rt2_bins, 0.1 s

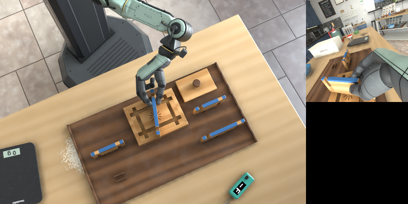R 549 -157 95, 65 -50 -57, -61 -79 0, 7, tips 20 42 149, 31 69 150, 8 67 151, -13 48 74. Base. Camera 783 -400 1315, -18 19 -96, 72 69 0

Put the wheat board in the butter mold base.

0 128 128 130 128 128 128 255 128 128 128 128 128 128 128 128 128 128 128 127 128 128 128
